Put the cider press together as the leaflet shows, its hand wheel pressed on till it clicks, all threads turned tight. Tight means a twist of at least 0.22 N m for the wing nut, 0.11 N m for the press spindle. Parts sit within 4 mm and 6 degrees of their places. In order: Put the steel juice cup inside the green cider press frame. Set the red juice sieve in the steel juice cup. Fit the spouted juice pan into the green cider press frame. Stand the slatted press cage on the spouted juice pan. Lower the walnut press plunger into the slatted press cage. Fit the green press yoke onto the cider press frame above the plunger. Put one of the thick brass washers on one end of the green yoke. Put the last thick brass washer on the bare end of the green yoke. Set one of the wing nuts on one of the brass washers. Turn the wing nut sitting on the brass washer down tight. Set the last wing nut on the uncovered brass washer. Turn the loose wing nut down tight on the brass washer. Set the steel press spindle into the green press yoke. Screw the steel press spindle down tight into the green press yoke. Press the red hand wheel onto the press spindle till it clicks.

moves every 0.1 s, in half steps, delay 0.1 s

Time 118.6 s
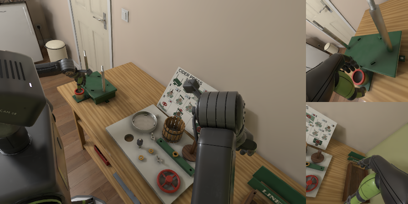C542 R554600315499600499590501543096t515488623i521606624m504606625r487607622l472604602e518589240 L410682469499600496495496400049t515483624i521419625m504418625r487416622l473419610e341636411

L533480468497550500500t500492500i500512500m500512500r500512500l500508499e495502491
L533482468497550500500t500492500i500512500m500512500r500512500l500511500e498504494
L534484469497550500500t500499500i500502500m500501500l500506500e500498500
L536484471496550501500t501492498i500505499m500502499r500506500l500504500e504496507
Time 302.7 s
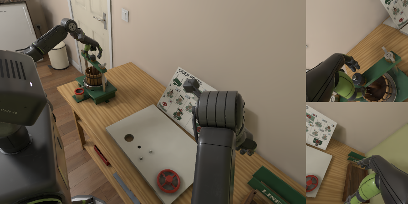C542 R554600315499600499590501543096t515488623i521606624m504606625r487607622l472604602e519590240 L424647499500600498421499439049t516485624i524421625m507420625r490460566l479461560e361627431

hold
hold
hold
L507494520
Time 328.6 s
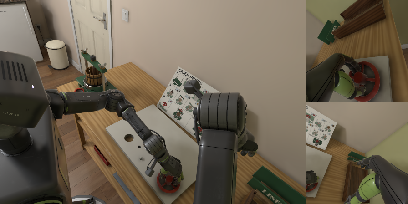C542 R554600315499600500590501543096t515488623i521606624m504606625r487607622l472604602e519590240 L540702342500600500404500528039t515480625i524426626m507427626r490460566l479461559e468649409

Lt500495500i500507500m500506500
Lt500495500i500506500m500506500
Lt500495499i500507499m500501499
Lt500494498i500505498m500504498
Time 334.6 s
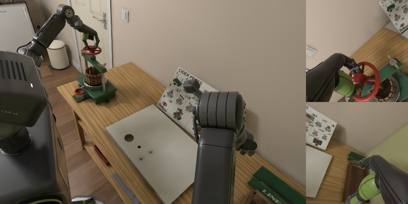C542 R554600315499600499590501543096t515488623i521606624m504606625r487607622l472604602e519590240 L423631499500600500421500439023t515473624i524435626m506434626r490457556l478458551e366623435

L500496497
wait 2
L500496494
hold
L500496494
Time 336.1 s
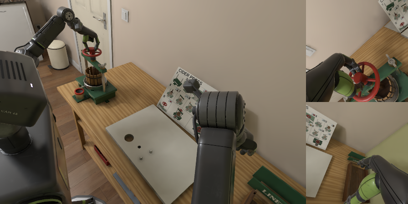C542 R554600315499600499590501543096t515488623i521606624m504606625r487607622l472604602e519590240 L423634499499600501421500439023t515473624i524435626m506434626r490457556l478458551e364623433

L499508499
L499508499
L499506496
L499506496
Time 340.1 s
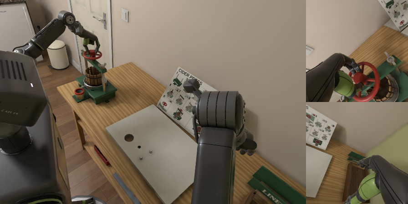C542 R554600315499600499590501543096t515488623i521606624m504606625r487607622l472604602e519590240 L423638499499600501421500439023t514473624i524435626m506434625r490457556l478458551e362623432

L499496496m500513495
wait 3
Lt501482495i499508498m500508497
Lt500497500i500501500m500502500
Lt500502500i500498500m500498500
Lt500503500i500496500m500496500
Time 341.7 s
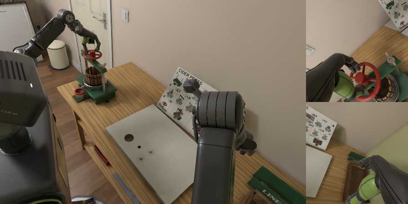C542 R554600315499600499590501543096t515488623i521606624m504606625r487607622l472604602e519590240 L423634499499600501421500439041t515481624i523425626m506425626r490460564l478461558e363623433

L425456494t500508500i500492500m500492500l501500501
L414464493
L414470493t500507500i500493500m500493500
L417474494t500506500i500494500m500494500
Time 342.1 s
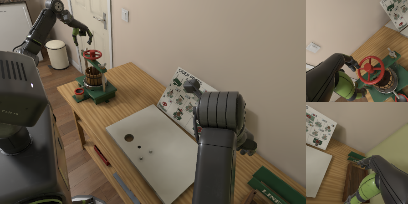C542 R554600315499600499590501543096t515488623i521606624m504606625r487607622l472604602e519590240 L409625498499600499421499439056t515489624i523418626m506418626r490460566l479461559e364623433

L424476493t500507500i500493500m500493500
L441480494
L461486495
L483494496
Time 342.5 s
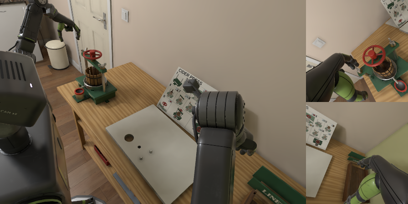C542 R554600315499600499590501543096t515488623i521606624m504606625r487607622l472604602e519590240 L394620497500600499421499439070t515495624i523410626m506411626r490460566l479461559e362622432

Le505502506
hold
hold
hold
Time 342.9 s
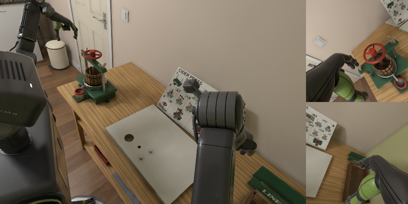C542 R554600315499600499590501543096t515488623i521606624m504606625r487607622l472604602e519590240 L391619497499600499421499439073t515497624i523409626m506409626r490460566l479461559e363623433

hold
hold
hold
hold
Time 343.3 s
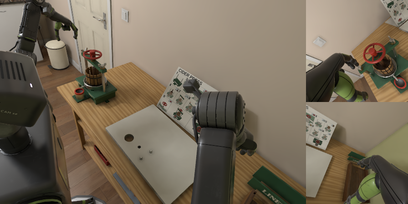C542 R554600315499600499590501543096t515488623i521606624m504606625r487607622l472604602e519590240 L391620497499600499421499439073t515497624i523409626m506409626r490460566l479461559e363623433

hold
hold
hold
hold
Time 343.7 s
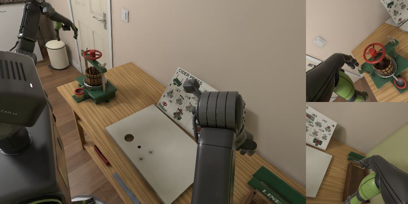C542 R554600315499600499590501543096t515488623i521606624m504606625r487607622l472604602e519590240 L391620497499600499421499439073t515497624i523409626m506409626r490460566l479461559e363623433

done
